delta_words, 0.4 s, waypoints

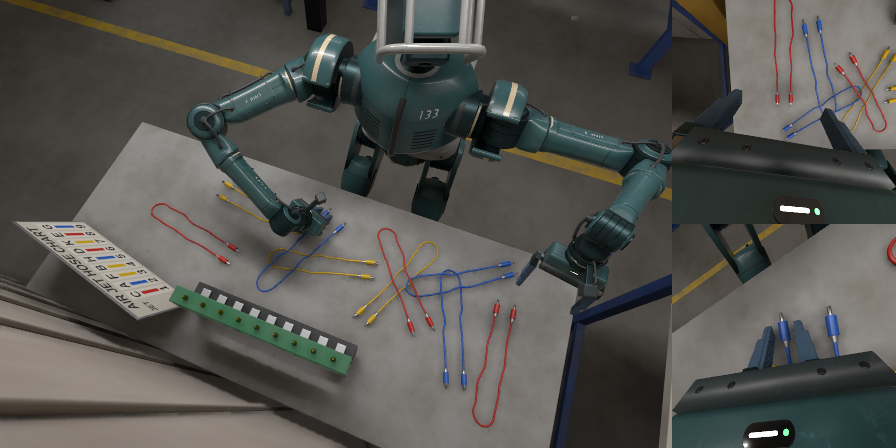R -72 1118 526, 42 78 46, 73 0 -68, 28. L 426 897 226, -18 93 -31, -84 1 54, 110. Base. Camera 1935, -3 91 40, 100 3 0

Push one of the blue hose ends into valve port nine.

R right 0 tipaway 0 close 28 L right 0 B500500500
